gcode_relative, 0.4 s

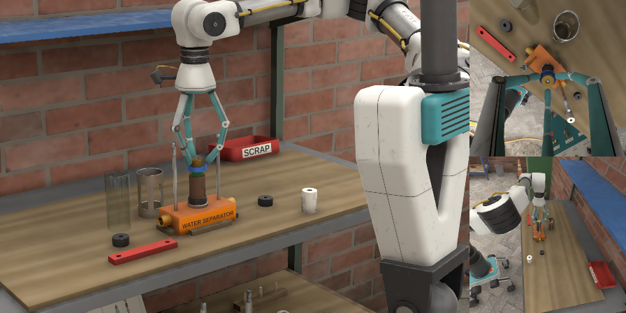R 589 -104 163, 0 0 -100, 3 -100 0, 38, tips 0 -25 199, 22 13 200, -22 12 199. Base. Camera -491 1066 637, 61 -74 -29, -77 -64 -1

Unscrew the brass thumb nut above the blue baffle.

G91 G1 X-0.3 Y-0.2 Z-1.3 A0.2 B0.1 C0.1 S34.2
M100 (thumb) 0.0 2.2 0.2
M100 (index) -2.9 -1.5 -0.2
M100 (middle) 3.3 -1.1 -0.1
